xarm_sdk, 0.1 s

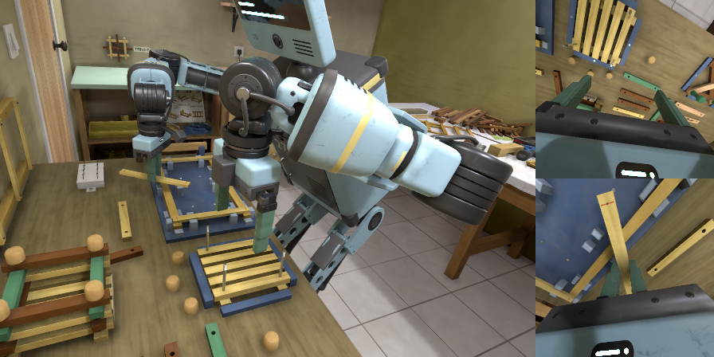R 503 -109 82, 0 0 -100, 70 71 0, 18. L 500 329 209, 0 0 -100, 0 100 0, 110. Base. Camera 728 687 505, -54 -71 -45, -82 56 11
right.set_servo_cartesian([503.0, -109.0, 82.0, -180.0, 0.3, 135.6])
right.set_gripper_position(135)
left.set_servo_cartesian([500.0, 329.0, 209.3, -180.0, 0.3, -179.9])
left.set_gripper_position(850)
base.move(0.0, 0.0, 0.0)

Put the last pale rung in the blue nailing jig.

right.set_servo_cartesian([470.7, -108.2, 82.0, -180.0, 0.3, 145.1])
right.set_gripper_position(0)
left.set_servo_cartesian([499.9, 329.0, 209.3, -180.0, 0.3, -179.9])
base.move(0.1, 0.1, 0.0)
